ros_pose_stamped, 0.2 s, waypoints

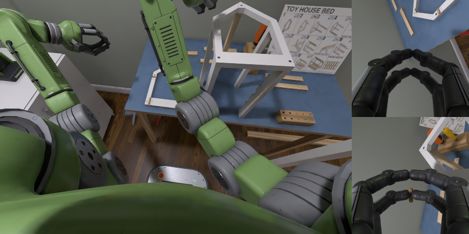R 633 -29 425, 77 -53 -35, -54 -24 -81, 0, tips 19 -7 130, 18 6 130, -18 10 130, -18 -9 131. L 578 367 252, 63 -53 -57, -44 37 -82, 0, tips 18 10 146, 18 -3 146, -18 -6 146, -18 7 146. Base. Camera 95 10 631, 43 5 -90, 13 -99 0
right_pose: {position: {x: 0.6330, y: -0.0291, z: 0.4252}, orientation: {x: -0.558, y: 0.602, z: -0.558, w: 0.123}}
right_gripper: {position: 0.0000}
right_thumb: {thumb_x: 0.0186, thumb_y: -0.0073, thumb_z: 0.1301}
right_index: {index_x: 0.0184, index_y: 0.0060, index_z: 0.1298}
right_middle: {middle_x: -0.0184, middle_y: 0.0096, middle_z: 0.1301}
right_ring: {ring_x: -0.0184, ring_y: -0.0090, ring_z: 0.1305}
left_pose: {position: {x: 0.5780, y: 0.3668, z: 0.2519}, orientation: {x: -0.375, y: 0.803, z: -0.419, w: 0.196}}
left_gripper: {position: 0.0000}
left_thumb: {thumb_x: 0.0184, thumb_y: 0.0096, thumb_z: 0.1459}
left_index: {index_x: 0.0184, index_y: -0.0034, index_z: 0.1463}
left_middle: {middle_x: -0.0184, middle_y: -0.0056, middle_z: 0.1460}
left_ring: {ring_x: -0.0184, ring_y: 0.0074, ring_z: 0.1459}
base: {forward: 0.0000, left: 0.0000, turn_left: 0.000}

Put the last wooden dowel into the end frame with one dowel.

right_pose: {position: {x: 0.6327, y: -0.0290, z: 0.4254}, orientation: {x: -0.558, y: 0.602, z: -0.558, w: 0.123}}
right_gripper: {position: 0.0002}
right_thumb: {thumb_x: 0.0186, thumb_y: -0.0057, thumb_z: 0.1291}
right_index: {index_x: 0.0184, index_y: 0.0042, index_z: 0.1286}
right_middle: {middle_x: -0.0184, middle_y: 0.0065, middle_z: 0.1286}
right_ring: {ring_x: -0.0184, ring_y: -0.0057, ring_z: 0.1289}
left_pose: {position: {x: 0.5778, y: 0.3669, z: 0.2521}, orientation: {x: -0.375, y: 0.803, z: -0.419, w: 0.197}}
left_thumb: {thumb_x: 0.0184, thumb_y: 0.0084, thumb_z: 0.1450}
left_index: {index_x: 0.0184, index_y: 0.0003, index_z: 0.1443}
left_middle: {middle_x: -0.0184, middle_y: -0.0025, middle_z: 0.1448}
left_ring: {ring_x: -0.0184, ring_y: 0.0039, ring_z: 0.1445}
base: {forward: 0.0153, left: 0.0524, turn_left: 0.001}
